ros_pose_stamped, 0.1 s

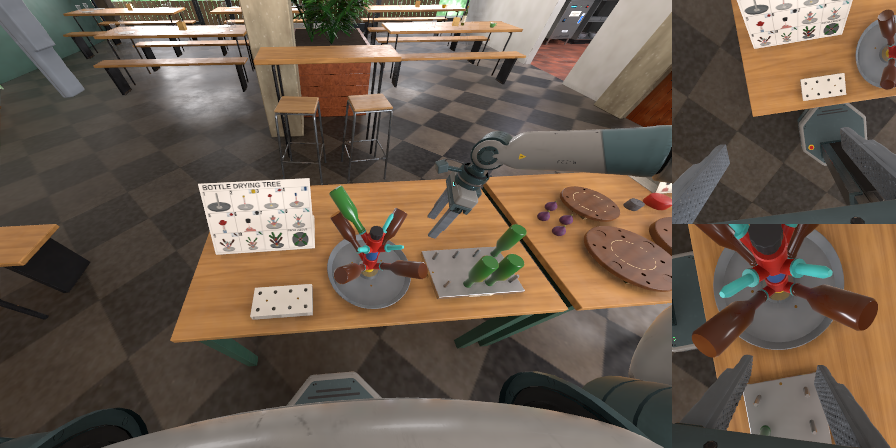R 551 -337 286, 0 19 -98, 95 -32 -6, 72. L 447 358 723, 0 0 -100, 0 -100 0, 128. Base. Camera 131 -6 819, 64 -5 -77, -7 -100 0
right_pose: {position: {x: 0.5514, y: -0.3369, z: 0.2857}, orientation: {x: -0.811, y: -0.578, z: -0.055, w: 0.076}}
right_gripper: {position: 0.0715}
left_pose: {position: {x: 0.4468, y: 0.3577, z: 0.7233}, orientation: {x: 1.000, y: 0.000, z: -0.001, w: 0.001}}
left_gripper: {position: 0.1280}
base: {forward: 0.0000, left: 0.0000, turn_left: 0.000}

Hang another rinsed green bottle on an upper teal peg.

right_pose: {position: {x: 0.5227, y: -0.4023, z: 0.2644}, orientation: {x: -0.778, y: -0.615, z: -0.083, w: 0.097}}
left_pose: {position: {x: 0.4471, y: 0.3574, z: 0.7234}, orientation: {x: 1.000, y: 0.000, z: -0.001, w: 0.000}}
